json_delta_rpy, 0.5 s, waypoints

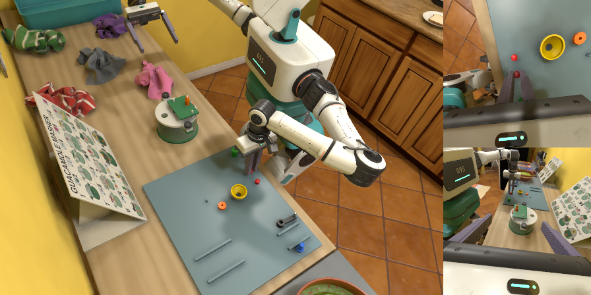R 464 -215 242, -16 89 -43, 98 17 0, 128. L 308 305 40, 0 0 -100, 99 16 0, 15. Base. Camera 696 851 893, -29 -59 -75, -92 39 6

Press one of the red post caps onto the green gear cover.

{"right": {"position": {"x": -0.1, "y": -0.4, "z": 0.0}}, "left": {"position": {"x": 38.0, "y": -82.8, "z": 88.2}, "rotation": {"roll": 0.0, "pitch": 0.1, "yaw": 0.0}, "grip": 0.00}, "base": {"forward": -0.1, "left": 0.0, "turn_left": 0.0}}
